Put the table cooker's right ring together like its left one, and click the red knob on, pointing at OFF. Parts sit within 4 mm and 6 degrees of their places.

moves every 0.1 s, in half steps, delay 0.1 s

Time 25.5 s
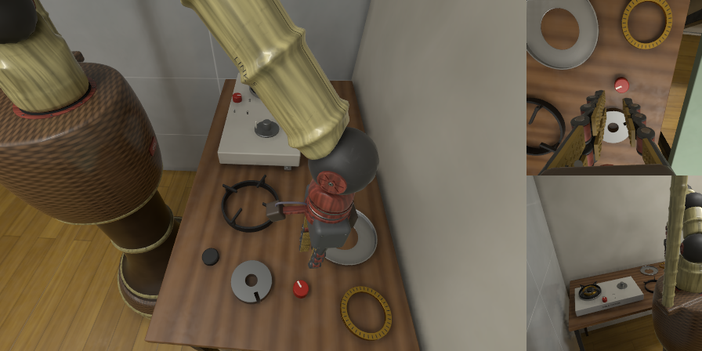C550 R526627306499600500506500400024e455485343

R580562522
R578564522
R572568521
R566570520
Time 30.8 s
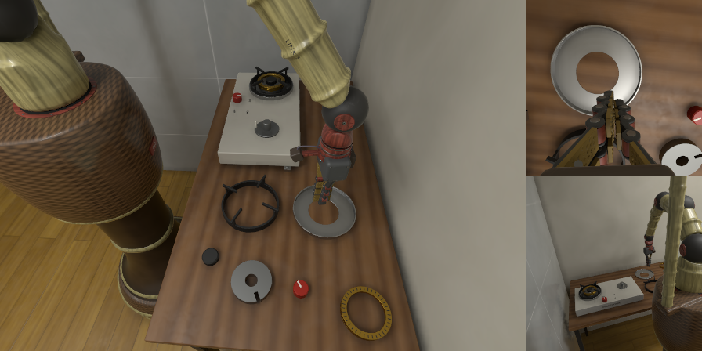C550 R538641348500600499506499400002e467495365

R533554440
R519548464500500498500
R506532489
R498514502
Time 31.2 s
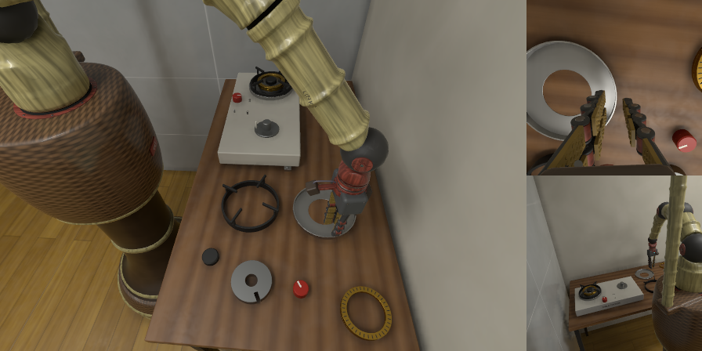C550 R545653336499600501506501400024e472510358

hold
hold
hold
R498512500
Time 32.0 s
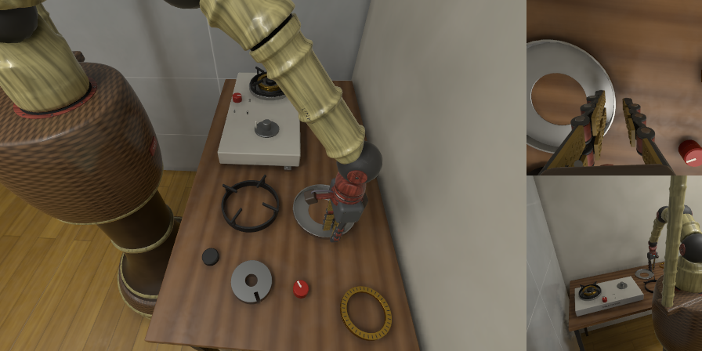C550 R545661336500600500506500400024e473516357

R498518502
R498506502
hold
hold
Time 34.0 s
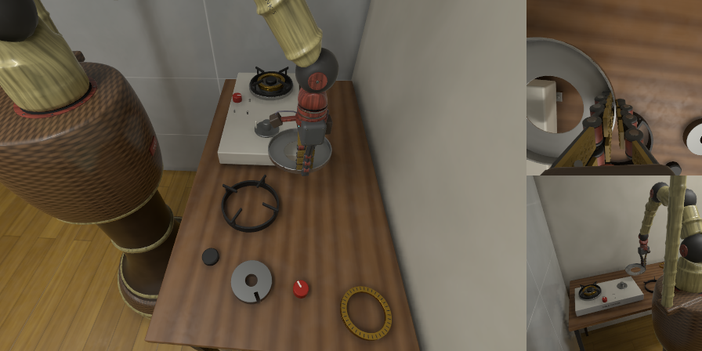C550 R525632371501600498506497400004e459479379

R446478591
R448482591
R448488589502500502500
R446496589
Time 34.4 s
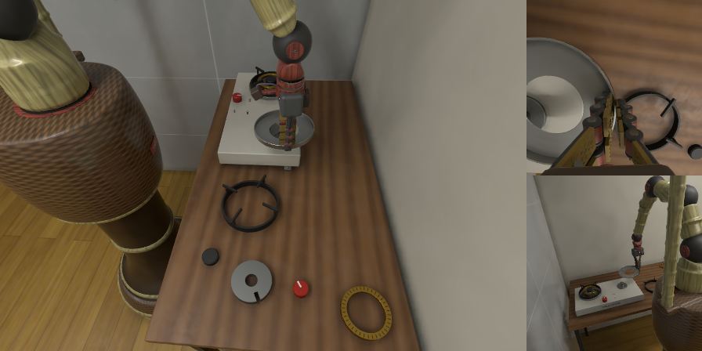C550 R514627391501600496506496400004e453471391

R451506584
R457516574502500500500
R471522546
R487522520
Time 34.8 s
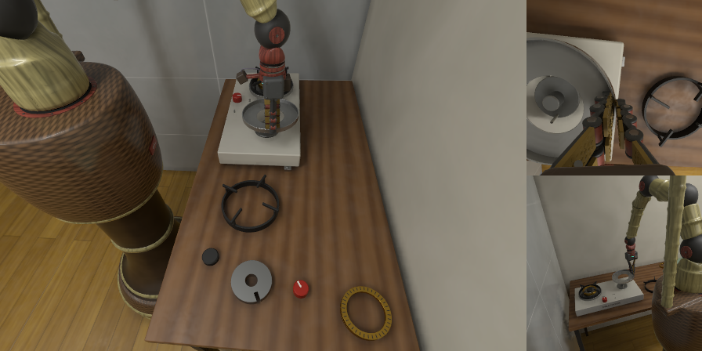C550 R504629410500600496506496400004e449470402

R495514503
hold
hold
hold
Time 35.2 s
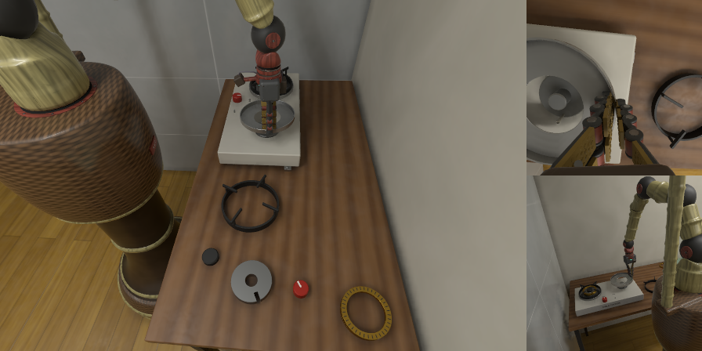C550 R503633412500600496506496400004e451472404

hold
hold
R501496496
hold
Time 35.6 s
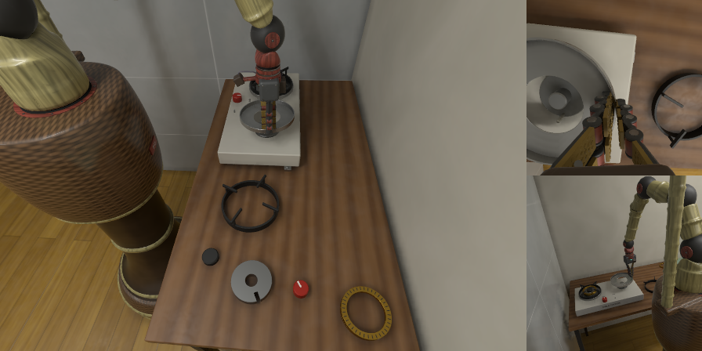C550 R502633413500600496506496400004e450472404

R499496496
hold
hold
hold
R495512503
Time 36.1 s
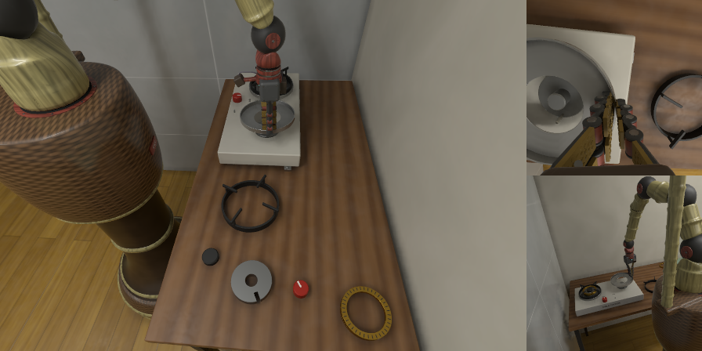C550 R503633412500600496506496400004e451472404

R493530507
R493540505
R498536502
R498528498
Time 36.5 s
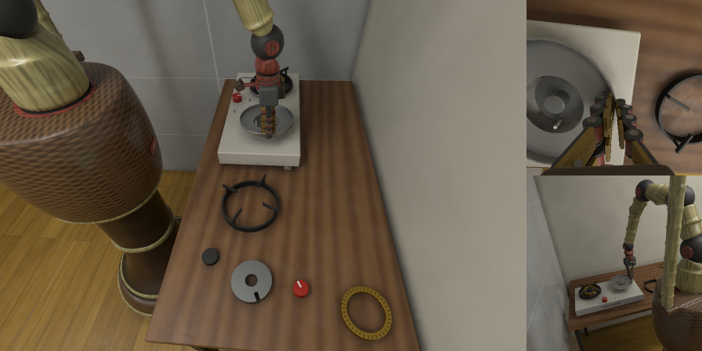C550 R502639413500600496506496400004e453477405

R498520498
R496512497
R498506498
R499502496
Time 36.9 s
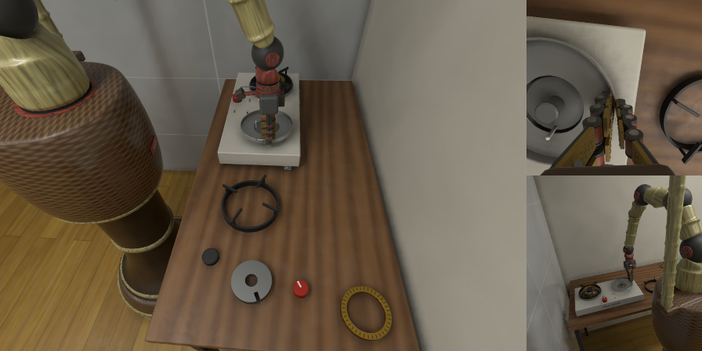C550 R502645413500600496506496400004e456481406

R499502496
R499504496
R499504496502500500500
R497506495504500501500
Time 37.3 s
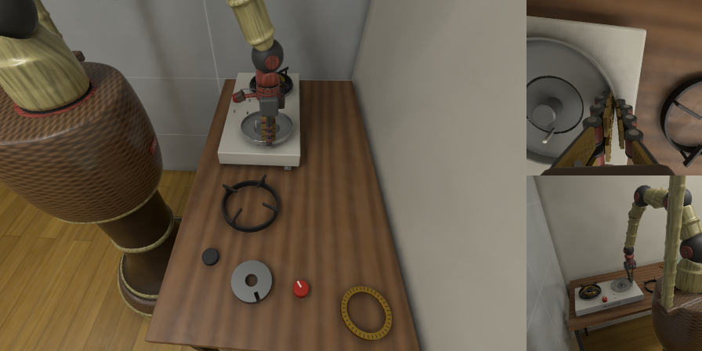C550 R502646413500600496506496400004e457482405

R496506497
R498504500504500501500
R498502500
R498500498502500500500
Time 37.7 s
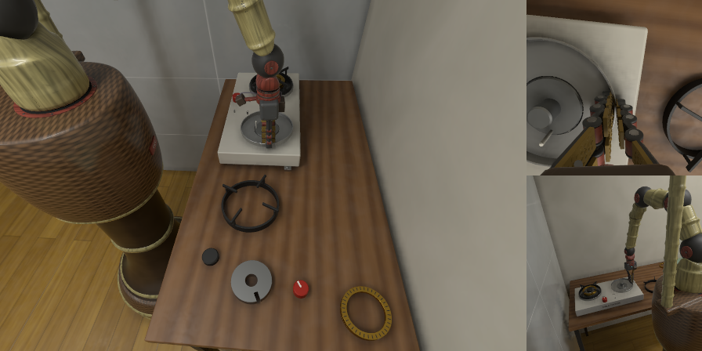C550 R502648413500600499506499400004e458484404

hold
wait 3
R498498498500500500512
hold
hold
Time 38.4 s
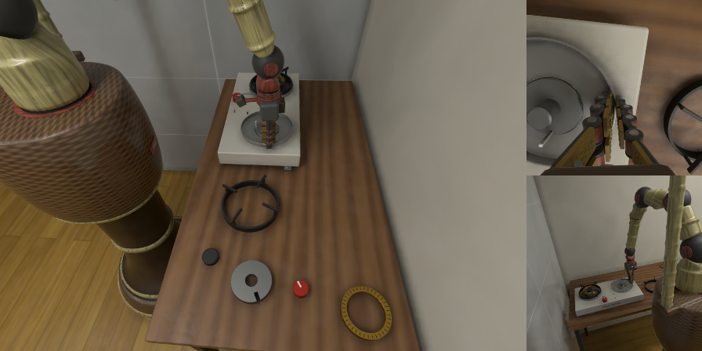C550 R502649413500600500506500400004e458484404

hold
hold
hold
hold
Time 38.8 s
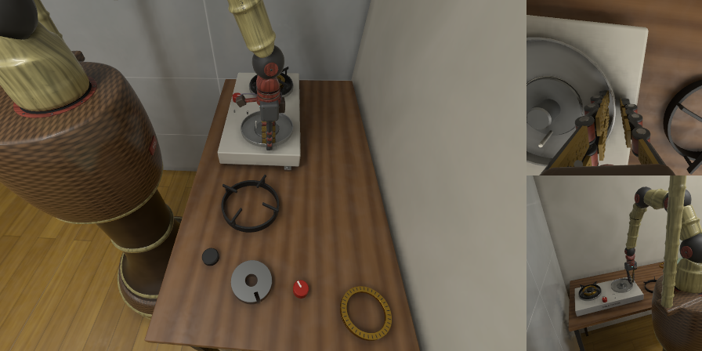C550 R502649413500600500506500400018e458484404

hold
R496484499
R496468497500500500540
R498452488500500500540
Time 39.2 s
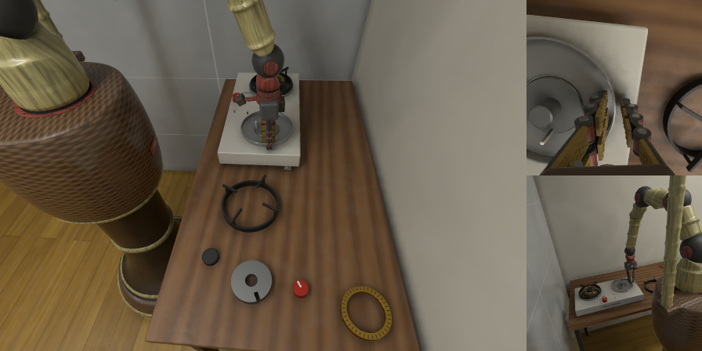C550 R502647413500600500506500400018e457483404

R494448471502496500540
R491456440502484500540
R488468413500470500540
R485482397500458500540
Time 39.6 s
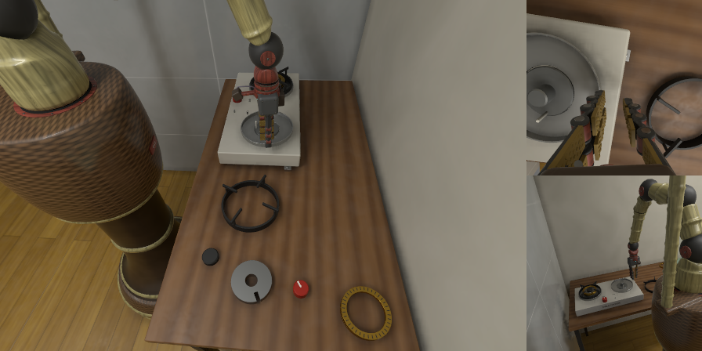C550 R501638404500600501514501401028e453475399

R487490395500452500540
R485500395498448500540
R485502395498446500540
R483508396498446500540
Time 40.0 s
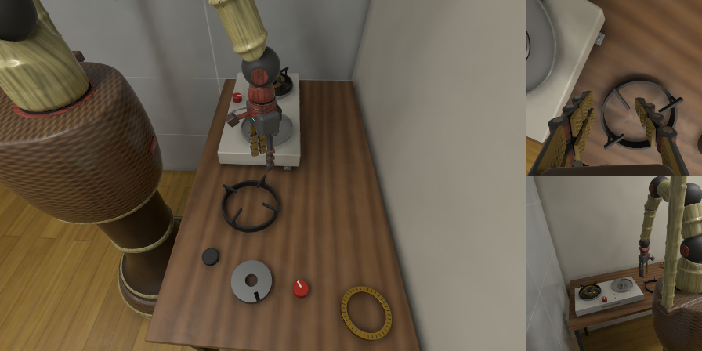C550 R498637384500600501544501410059e451473385

R485512397498448500540
R485518397498448500540
R487524399498448500539
R486534405498456500500
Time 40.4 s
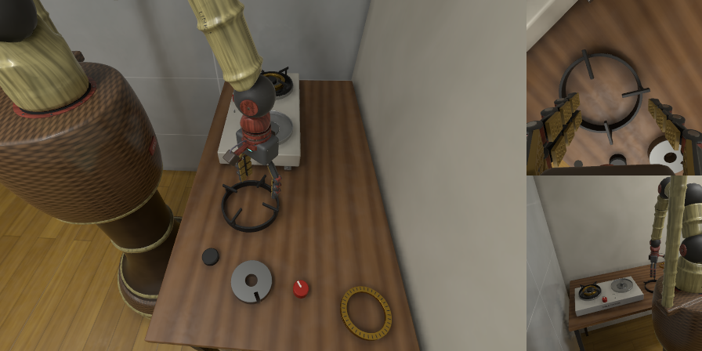C550 R495639362500600501575500434094e451475371

R488540417498466500500
R491540448498482500500
R497532477498494500500
R498518498
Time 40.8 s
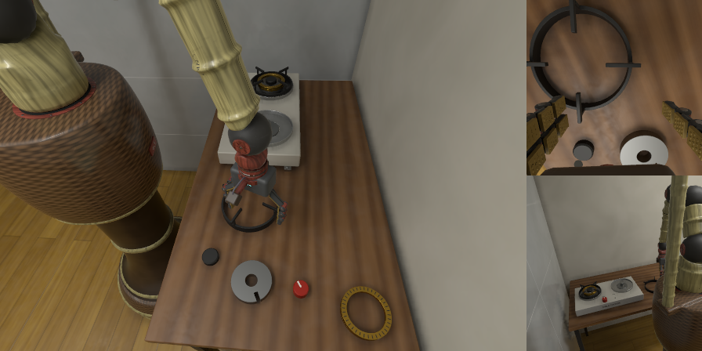C550 R493649344500600501590501456124e452482359

hold
hold
R498496500
B500499500
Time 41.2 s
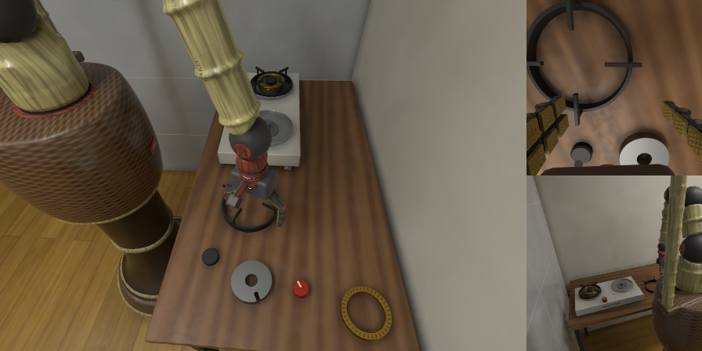C550 R493650344500600500590500456124e453485358

B499493500
B498482500
B496470501
B494460501
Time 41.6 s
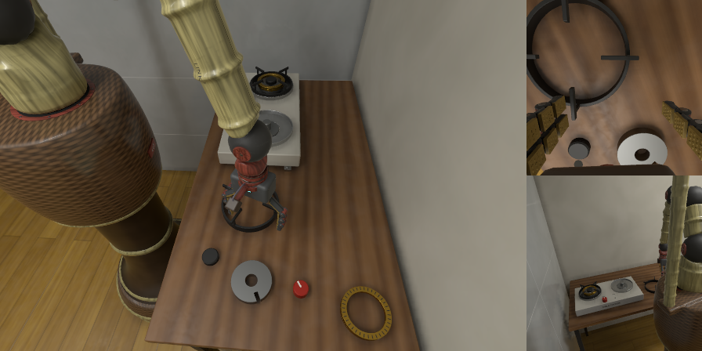C550 R493650340500600499590500456124e453485355

B493453501
B493450500
B494450500
B494454501
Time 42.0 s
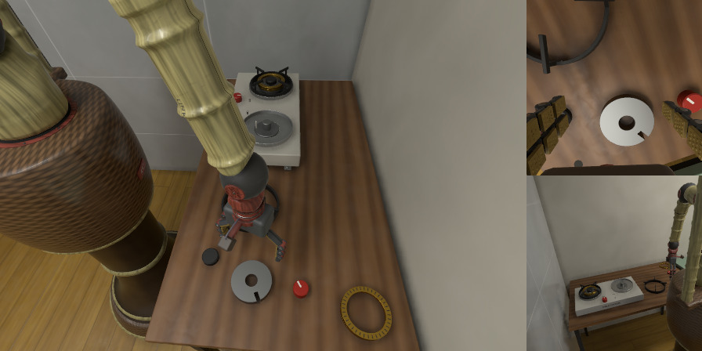C550 R491650321500600500590500456124e452485335

B495462501
B496472500
B498485500
hold
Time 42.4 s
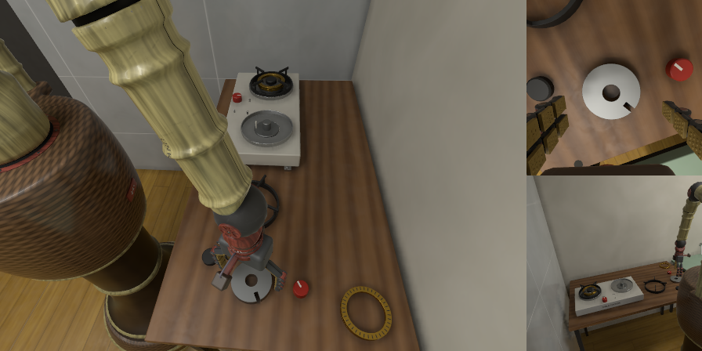C550 R490651304500600500590500456124e451485319

hold
hold
hold
hold
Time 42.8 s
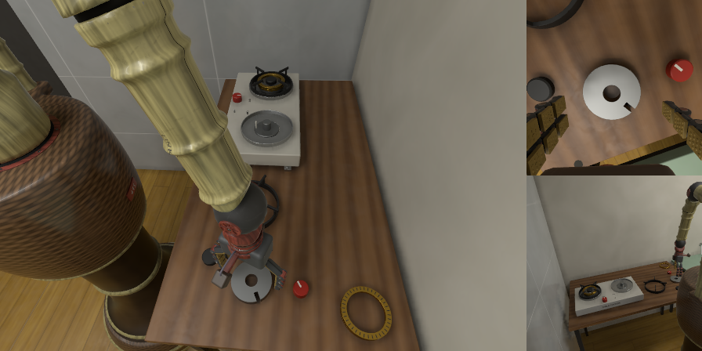C550 R491650305500600500590500456124e451485318

hold
hold
hold
hold
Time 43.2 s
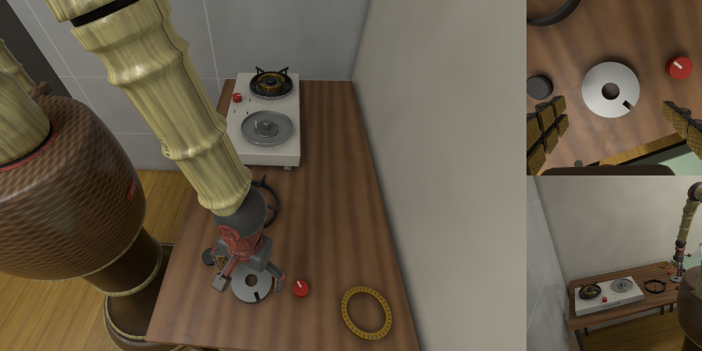C550 R490651304500600500590500456124e451485318

R497510508
R494526511
R494542511
R497550508
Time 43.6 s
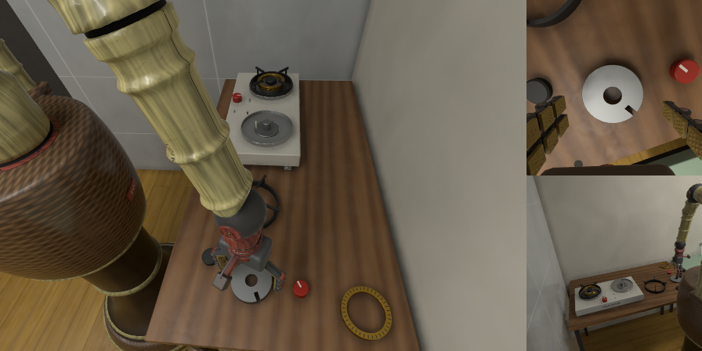C550 R490655305500600500590500456124e452487318

R497552506
R495548503500500498468
R496534501
R496520501
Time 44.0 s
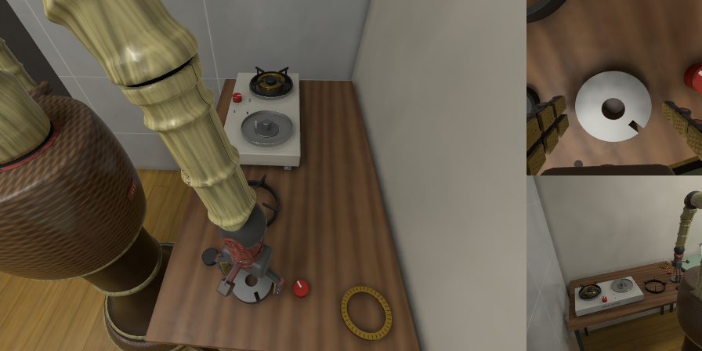C550 R490666306500600500590501456124e456497317

hold
hold
R500496502
hold
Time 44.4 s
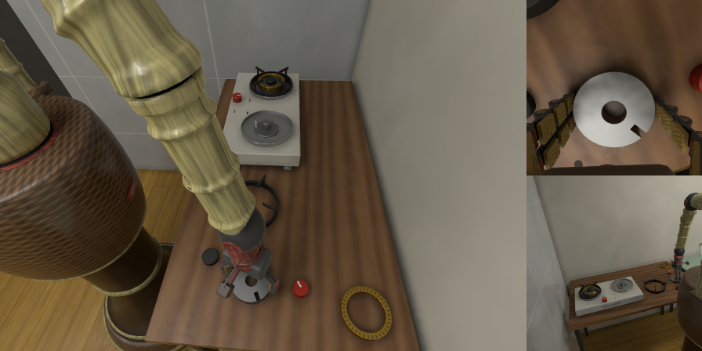C550 R490668306500600500590500456102e457499317

hold
R500482502
R499462506
R500436524498504500500
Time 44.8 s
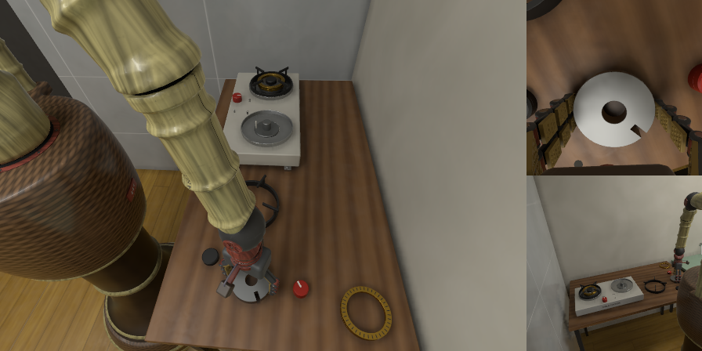C550 R490666306500600500590500456102e457498317

R499420546500512500500
R504420569500524500500
R506432586500536502500
R506446596500546502500
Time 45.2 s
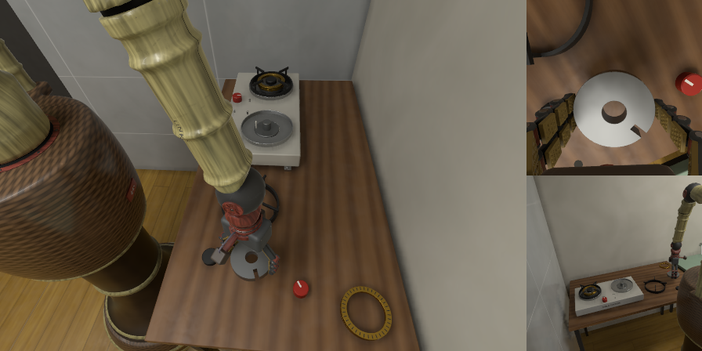C550 R491651317501600499583499445102e453485325

R507454600502550500500
R505460602502552500500
R505464602502554500500
R505468604502554500500
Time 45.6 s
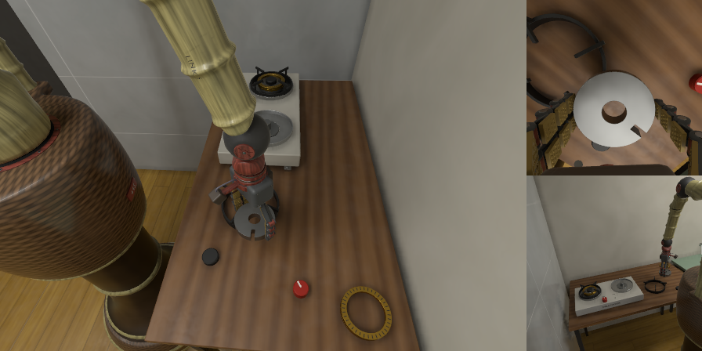C550 R493642339500600499557499418102e450477340

R505472606502554500500
R507474606502554500500
R509476604502554498500
R509480604502554498500
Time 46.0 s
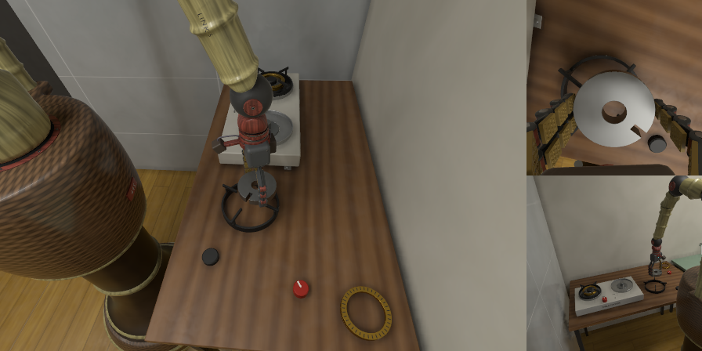C550 R494637362500600499520499402102e448473355

R507482606502554500500
R507484606502552500500
R507486606502552500500
R509488606502554498500
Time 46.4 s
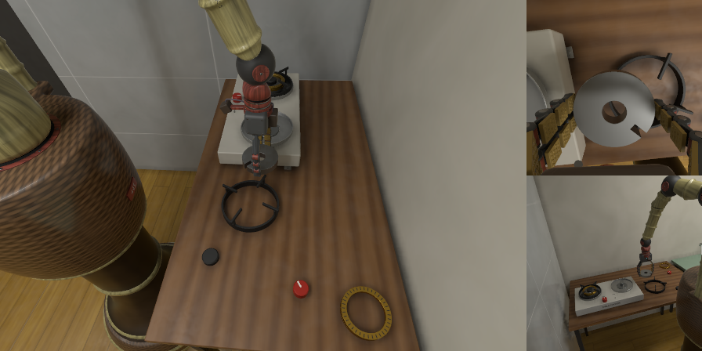C550 R496634385500600499481499402102e446473369

R509490606502554500500
R509492606502554500500
R509494606502554498500
R507498604502550498500
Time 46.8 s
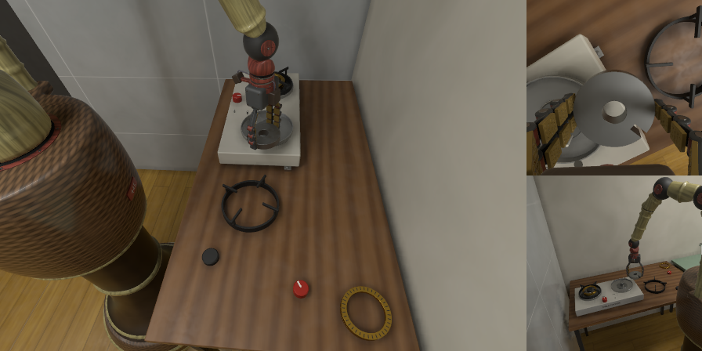C550 R498633408500600499443499418102e445475382

R507502604502544498500
R507510600502532498500
R505518588502518500500
R504522557502508500500
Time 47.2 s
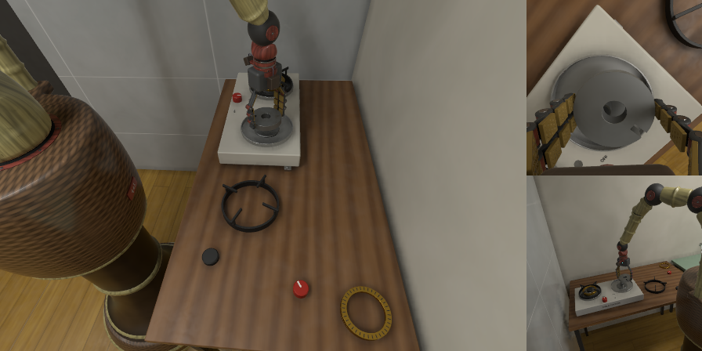C550 R500636431500600499422499437102e445481394

R500522524
R499510504
R498498498502500498500
hold
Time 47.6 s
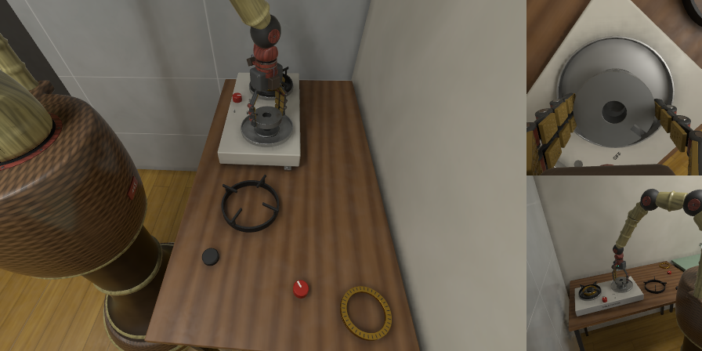C550 R500640436500600500421500439102e446487399

hold
hold
R497498495
R495502493
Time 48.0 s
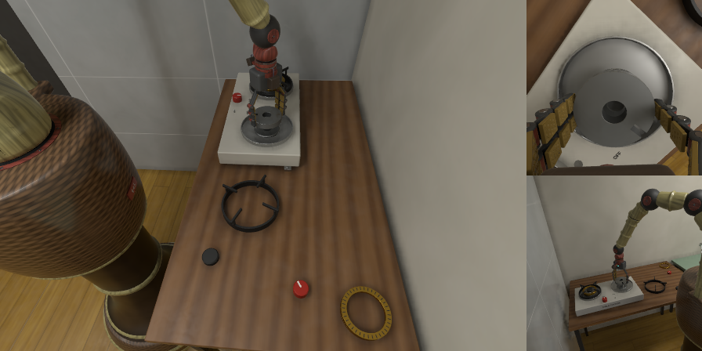C550 R500640436500600500421500439102e446487399

R495504493
R497504495
R498504498
R498506500
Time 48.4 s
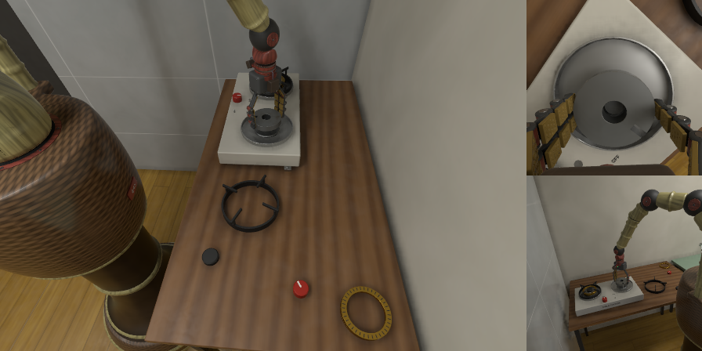C550 R500642436500600500421500439102e446488399

R498508500502500500500
R498508500
R498506500
R496506499
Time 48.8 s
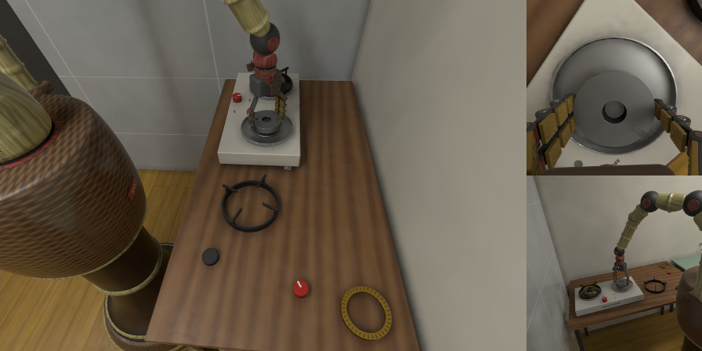C550 R500644436500600500421500439102e447490400

R496506499
R498506500
R498506500
R498506500
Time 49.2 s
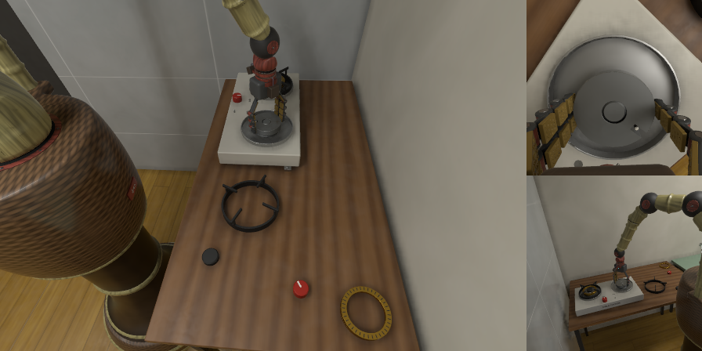C550 R500647436500600500421500439102e448491400

R498506500
R498504500
hold
hold
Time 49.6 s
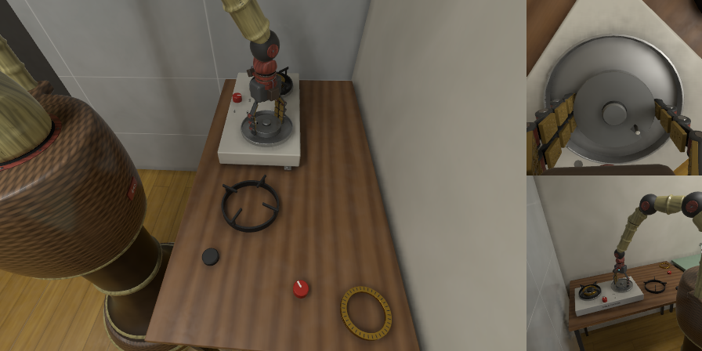C550 R500649436500600500421500439102e448493400

hold
R498494498
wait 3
R498496498500500500513
hold
hold
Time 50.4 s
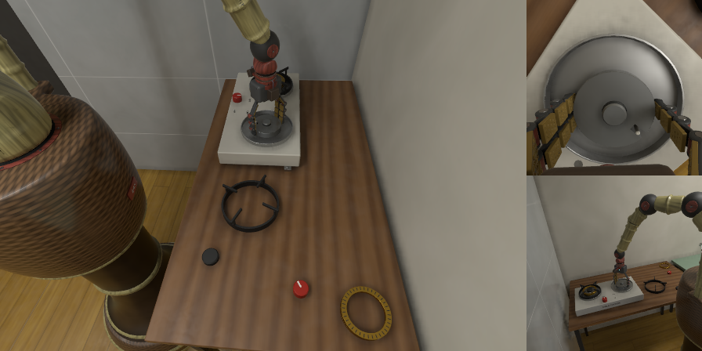C550 R500649436500600500421500439102e448493400

hold
hold
hold
hold
